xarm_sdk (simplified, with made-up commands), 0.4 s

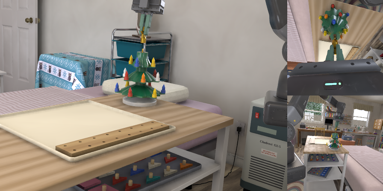R 626 188 1067, 3 25 -97, -99 12 0, 7. Base. Camera 192 1570 1158, 28 -93 -22, -95 -30 6
arm.set_servo_cartesian([625.7, 187.6, 1067.3, -180.0, 14.5, -96.7])
arm.set_gripper_position(52)
base.move(0.0, 0.0, 0.0)

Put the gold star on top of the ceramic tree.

arm.set_servo_cartesian([624.7, 188.2, 1064.8, -179.9, 14.4, -96.8])
arm.set_gripper_position(47)
